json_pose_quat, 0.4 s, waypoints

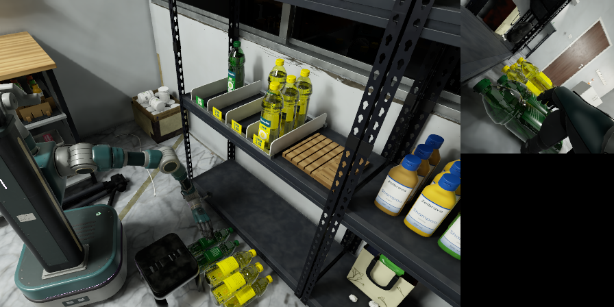R -11 -612 82, -50 1 -87, -83 -28 48, 91, tips 15 -6 124, 21 100 126, 4 100 126, -13 101 122, -28 100 105. Base. Camera -889 -469 1360, 74 -22 -64, -27 -96 1
{"arm": {"position": [-0.011, -0.612, 0.082], "rotation": [0.153, 0.773, -0.579, -0.210], "gripper": 0.091, "thumb": [0.015, -0.006, 0.124], "index": [0.021, 0.100, 0.126], "middle": [0.004, 0.100, 0.126], "ring": [-0.013, 0.101, 0.122], "little": [-0.028, 0.100, 0.105]}, "base": [0.000, 0.000, 0.000]}

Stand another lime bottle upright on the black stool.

{"arm": {"position": [-0.033, -0.609, 0.049], "rotation": [0.157, 0.772, -0.581, -0.206], "gripper": 0.086, "thumb": [0.015, 0.000, 0.125], "index": [0.021, 0.097, 0.126], "middle": [0.004, 0.098, 0.126], "ring": [-0.013, 0.097, 0.122], "little": [-0.028, 0.098, 0.106]}}
